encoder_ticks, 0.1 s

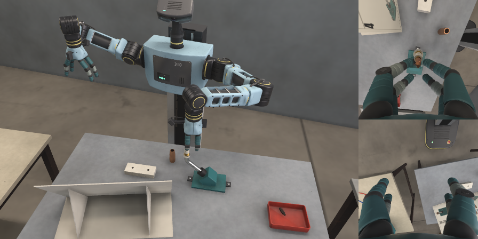R joints 152 70 -116 108 -60 115 129, 363 -333 327, 0 0 -100, 0 100 0, 112, tips 19 -66 131, 19 66 131, -19 66 131, -19 -66 131. L joints 103 50 -86 95 -81 103 -114, 489 231 205, 0 0 -100, -94 -33 0, 18, tips 18 17 131, 19 -17 131, -19 -17 131, -19 17 131. Torso joints 671. Base. Camera 1244 455 972, -73 -27 -63, -35 94 1
3780,2844,724,3272,1363,3355,3520,112,19,-66,131,19,66,131,-19,66,131,-19,-66,131,3215,2616,1071,3132,1130,3216,748,18,18,17,131,19,-17,131,-19,-17,131,-19,17,131,671,0,0,2048

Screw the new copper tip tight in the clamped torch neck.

3780,2842,724,3270,1363,3356,3520,112,19,-66,131,19,66,131,-19,66,131,-19,-66,131,3239,2622,1045,3158,1152,3200,1184,18,18,17,132,19,-18,131,-19,-17,131,-19,17,131,670,0,0,2048
